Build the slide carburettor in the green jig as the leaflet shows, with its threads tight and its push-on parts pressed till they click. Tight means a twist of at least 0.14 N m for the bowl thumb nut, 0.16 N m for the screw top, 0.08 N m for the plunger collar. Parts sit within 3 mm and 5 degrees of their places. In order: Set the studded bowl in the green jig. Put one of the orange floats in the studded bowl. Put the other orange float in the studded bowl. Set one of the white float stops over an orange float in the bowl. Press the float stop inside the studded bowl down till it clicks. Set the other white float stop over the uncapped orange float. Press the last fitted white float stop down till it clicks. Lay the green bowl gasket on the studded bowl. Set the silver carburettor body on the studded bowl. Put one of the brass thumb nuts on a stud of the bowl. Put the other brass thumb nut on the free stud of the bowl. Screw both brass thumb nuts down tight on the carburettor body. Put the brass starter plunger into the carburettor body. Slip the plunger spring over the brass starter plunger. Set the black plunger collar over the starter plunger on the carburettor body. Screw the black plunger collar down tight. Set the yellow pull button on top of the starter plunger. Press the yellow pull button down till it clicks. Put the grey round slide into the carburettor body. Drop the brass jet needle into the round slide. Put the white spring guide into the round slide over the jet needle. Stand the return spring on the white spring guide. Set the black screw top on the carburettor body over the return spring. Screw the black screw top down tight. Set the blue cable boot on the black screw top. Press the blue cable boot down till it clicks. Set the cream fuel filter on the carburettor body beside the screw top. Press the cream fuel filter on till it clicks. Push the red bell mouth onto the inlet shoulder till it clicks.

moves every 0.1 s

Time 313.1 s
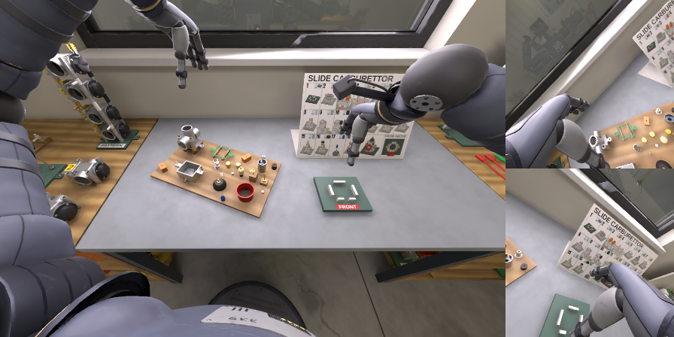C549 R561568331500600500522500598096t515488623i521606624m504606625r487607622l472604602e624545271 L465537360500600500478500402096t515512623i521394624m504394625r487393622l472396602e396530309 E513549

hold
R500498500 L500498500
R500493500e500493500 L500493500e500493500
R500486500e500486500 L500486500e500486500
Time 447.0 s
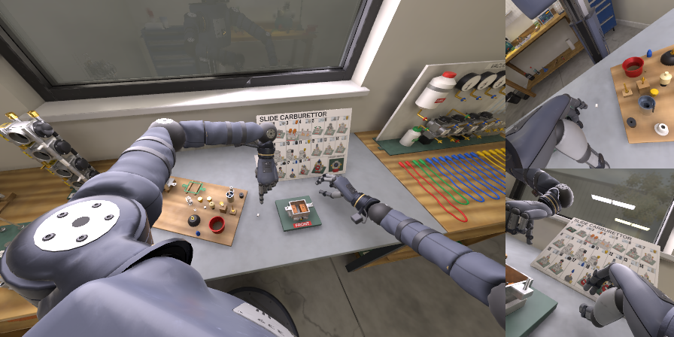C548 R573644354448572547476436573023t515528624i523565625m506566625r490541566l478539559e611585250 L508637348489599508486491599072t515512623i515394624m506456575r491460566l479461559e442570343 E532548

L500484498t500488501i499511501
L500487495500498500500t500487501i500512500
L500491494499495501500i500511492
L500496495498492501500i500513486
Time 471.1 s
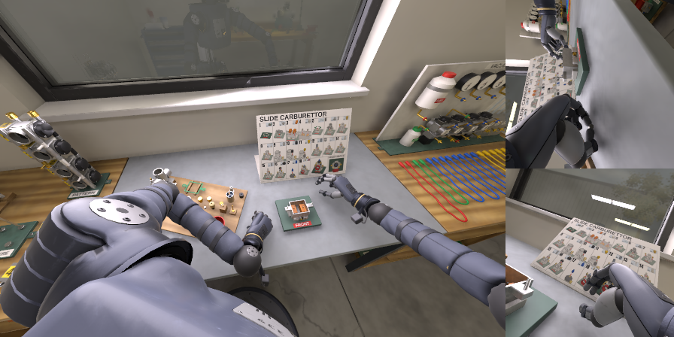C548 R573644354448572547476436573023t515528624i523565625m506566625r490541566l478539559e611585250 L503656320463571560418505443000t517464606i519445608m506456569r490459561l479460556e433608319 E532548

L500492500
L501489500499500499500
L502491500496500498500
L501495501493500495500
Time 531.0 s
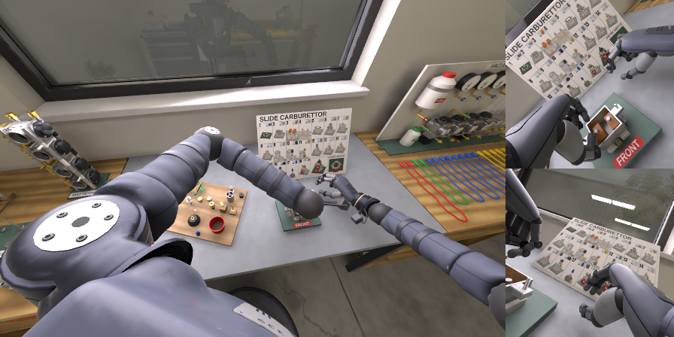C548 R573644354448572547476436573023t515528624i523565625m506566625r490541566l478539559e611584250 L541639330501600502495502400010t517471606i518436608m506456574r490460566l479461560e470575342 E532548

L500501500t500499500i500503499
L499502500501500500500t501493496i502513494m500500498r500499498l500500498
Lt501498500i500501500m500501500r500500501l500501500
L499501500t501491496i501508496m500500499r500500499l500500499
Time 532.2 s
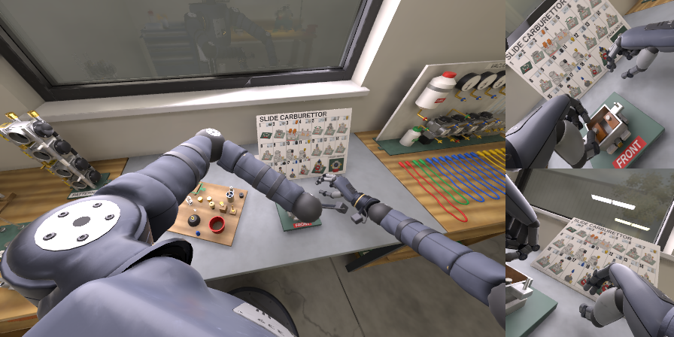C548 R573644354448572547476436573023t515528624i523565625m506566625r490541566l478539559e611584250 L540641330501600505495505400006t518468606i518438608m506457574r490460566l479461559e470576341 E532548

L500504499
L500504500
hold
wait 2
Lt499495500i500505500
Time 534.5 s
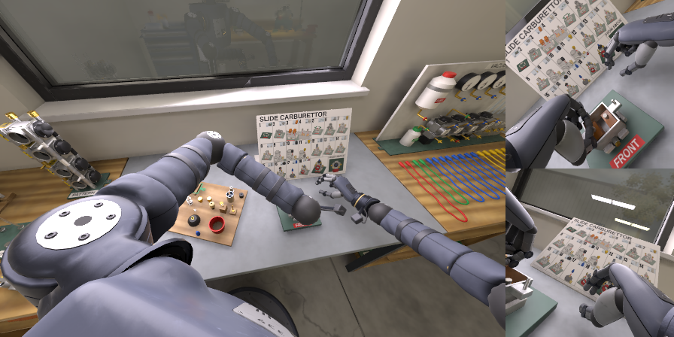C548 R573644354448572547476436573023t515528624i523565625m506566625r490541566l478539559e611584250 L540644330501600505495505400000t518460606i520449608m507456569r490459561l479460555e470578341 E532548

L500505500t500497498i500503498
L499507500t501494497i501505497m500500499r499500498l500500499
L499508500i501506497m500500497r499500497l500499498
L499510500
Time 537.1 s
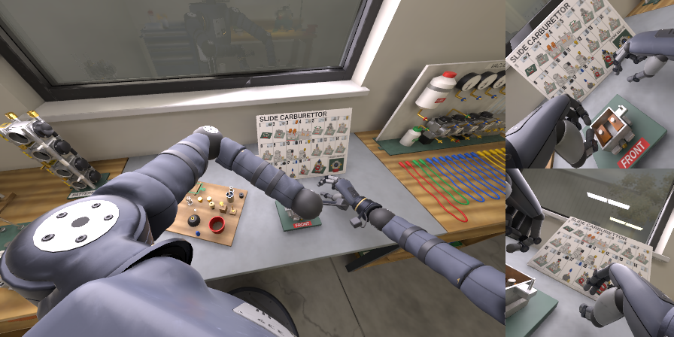C548 R574643351454572552482435574023t515528624i523565625m506566625r490541566l478539559e615587242 L538635331501600505495505400004t517467607i518440608m507456568r490458559l478460554e468574342 E532548

R504494476503514498500 L465490509500501500500t500506500i499493500m500500502
R504494474503515497500 L455501512500503500500m499500504r500500502
R505493475503515497500 L450506513r500500502l500500502
R506492476503515497500 L450507513500502500500i500501500r500500502l500500501e445491496
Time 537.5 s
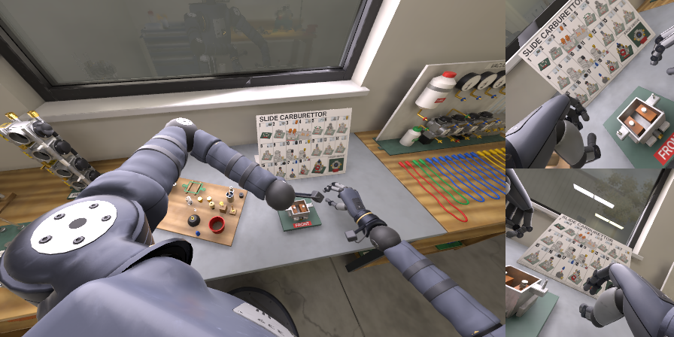C548 R576641341468571562495433574023t515528624i523565625m506566625r490541566l478539559e613603219 L521634335501600505492505400013t517473607i517433608m506457573r490459563l479461559e449570344 E532548

R508493478503515497500 L451507514500502501500m500500501e444488493
R507495480502513498500 L451507514500502500500r500501501e441489487
R505497485502510498500 L449507514500502500500t500499500r500501501e440489481
R504497489502508499500 L449507514500503500500e440486476
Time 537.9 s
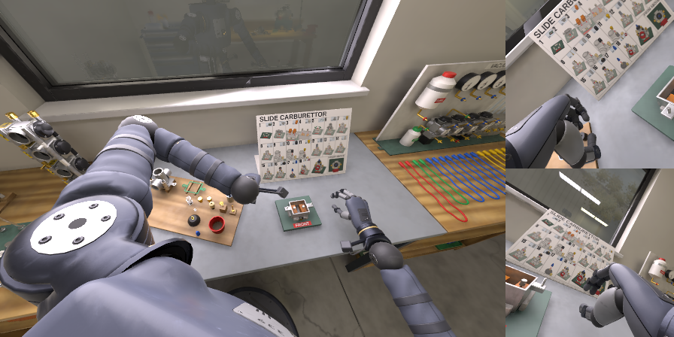C548 R580638333483570569505431572023t515528624i523565625m506566625r490541566l478539559e597619203 L500637341501600505489505401013t517473607i517434608m506457574r490459565l478461560e424565339 E532548

R502499494501505499500 L449507515r500500501e443485471
R501500498 L450507514500502500500r500500501
L450507514500502500500
L449507514500502500500
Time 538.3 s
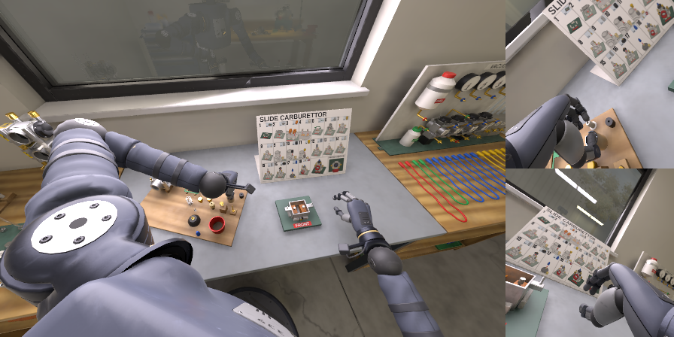C548 R581638331487570570508430571023t515528624i523565625m506566625r490541566l478539559e593622201 L481640346501600505486505401012t517472607i517434608m506457574r490460566l479461560e401559325 E532548

L449507514500502500500
L449507514500502500500
L449507514500503500500
L450506514
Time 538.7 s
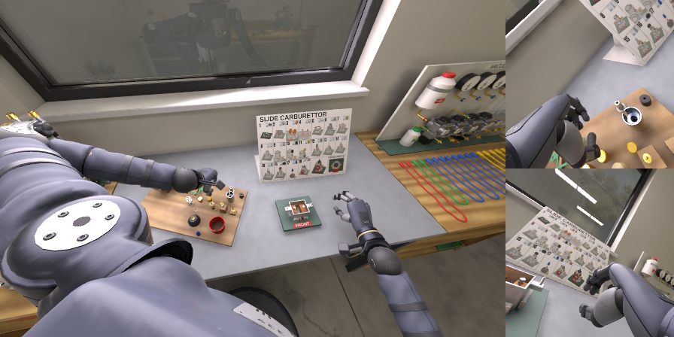C548 R580638331487570570508430571023t515528624i523565625m506566625r490541566l478539559e593622201 L457643353501600505482505402012t517472607i517434608m506457574r490460566l479461560e386552308 E532548

L451506514500502500500e481490468
L452507514500502500500e486493471
L456506513501502500500
L461505510
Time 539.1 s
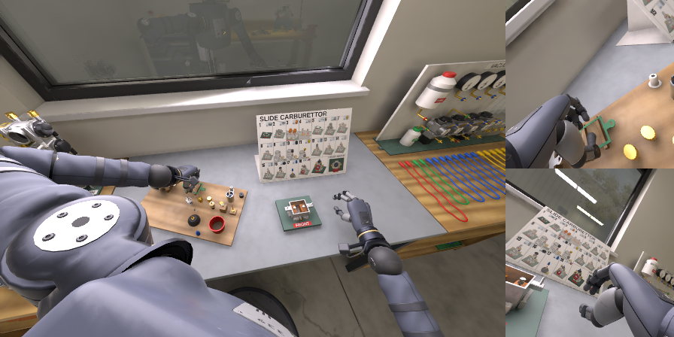C548 R580638331487570570508430571023t515528624i523565625m506566625r490541566l478539559e593622201 L436646359501600505479505402012t517472607i517434608m506457574r490460566l479461560e380548295 E532548

L472505508500501500500
L482506505
L492504502
hold
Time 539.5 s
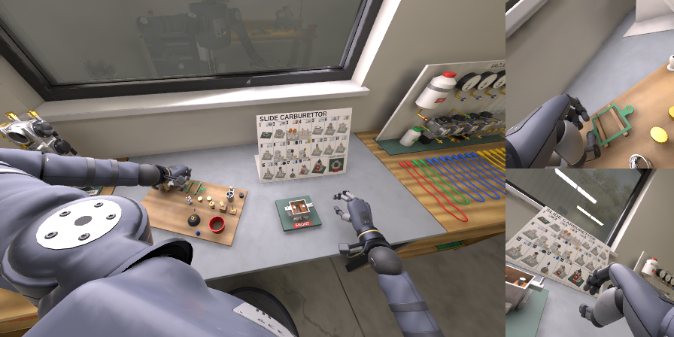C548 R580638331487570570508430571023t515528624i523565625m506566625r490541566l478539559e593622201 L427648361501600505478505403012t517472607i517434608m506457574r490460566l479461560e379547293 E532548

hold
L497504501500501500500
L494509502
L494512502
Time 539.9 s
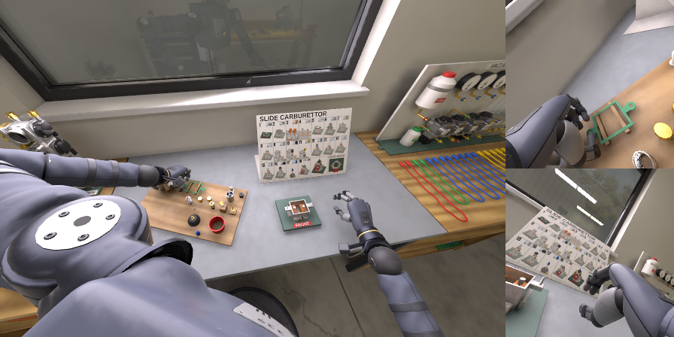C548 R580638331487570570508430571023t515528624i523565625m506566625r490541566l478539559e593622201 L426650362501600505477505403012t517472607i517434608m506457574r490460566l479461560e379547294 E532548

L498511500
L500506500
hold
hold
Lt500496500i500504500
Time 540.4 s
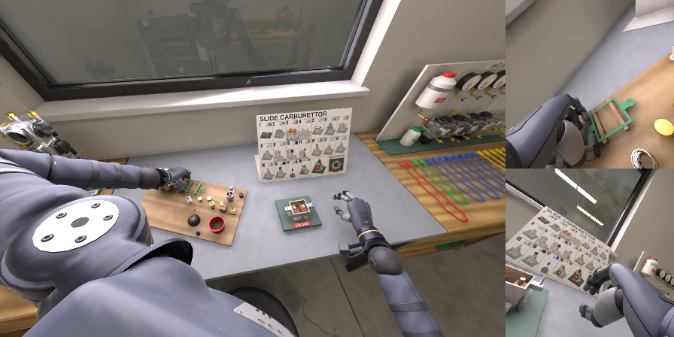C548 R580638331487570570508430571023t515528624i523565625m506566625r490541566l478539559e593622201 L426652362501600505477505403012t517472607i517434608m506457574r490460566l479461560e380549295 E532548

Li500505500
Lt500496500i500505500
Li501505500
Li501506500
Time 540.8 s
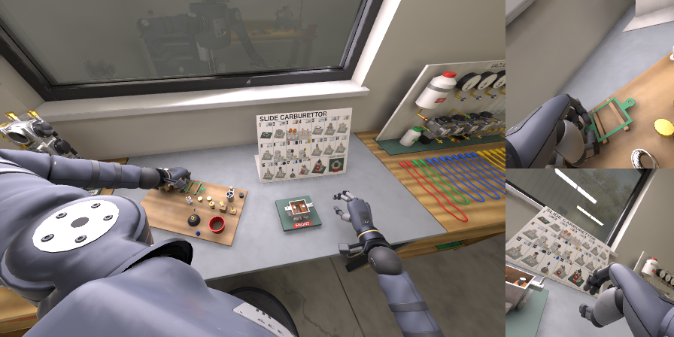C548 R580638331487570570508430571023t515528624i523565625m506566625r490541566l478539559e593622201 L426652362501600505477505403005t517468607i518439608m506457574r490460566l479461560e380549295 E532548

Lt500498500i501506500
Lt500497500i500506500
Li500506499
Lt500501499i500502499
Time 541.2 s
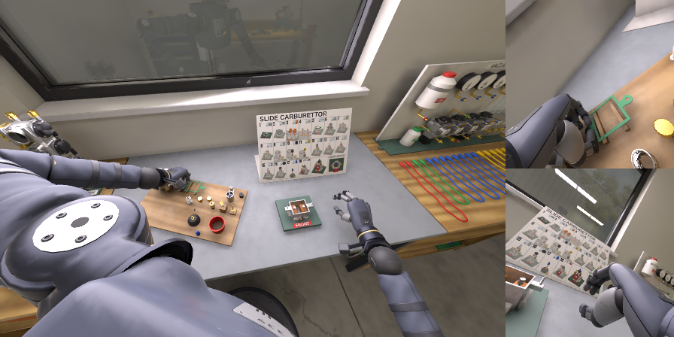C548 R580638331487570570508430571023t515528624i523565625m506566625r490541566l478539559e593622201 L426652362501600505477505403001t517466608i518444609m506457574r490460566l479461560e380549295 E532548

Lt501498497i501504497m500500498r500500498l500500499
Lt501497497m500500497r500500497l501500497
Lt501495498i501504498m500500497
Lt500496498m500500497r500500497
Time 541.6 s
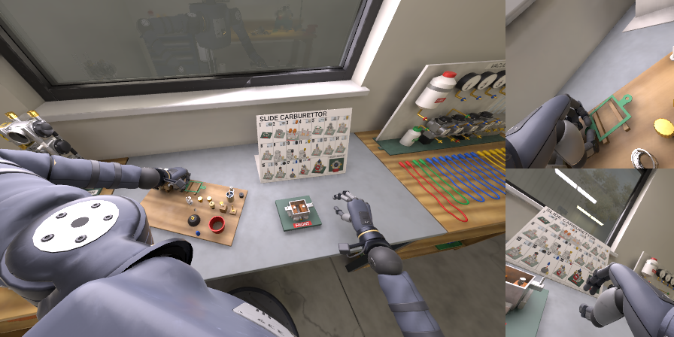C548 R580638331487570570508430571023t515528624i523565625m506566625r490541566l478539559e593622201 L426652362501600505477505403001t518466606i519445608m506457572r490460564l479461558e380549295 E532548

Lm500500497r500500497l501500498
Lm500500497l500500498
L500500500m500500497r500500497l500500498
L500497500m500500497l500500498
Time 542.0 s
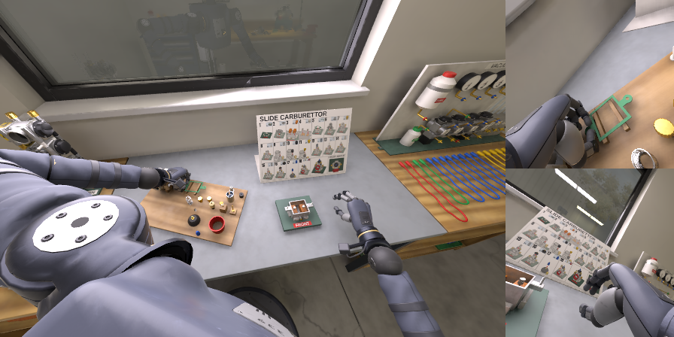C548 R580638331487570570508430571023t515528624i523565625m506566625r490541566l478539559e593622201 L426652362501600505477505403001t518466607i519444608m506457568r490460561l479461555e380549295 E532548

L500494500
L500492500i501505497m500499498r500499498l500499498
L501490500
L504483499
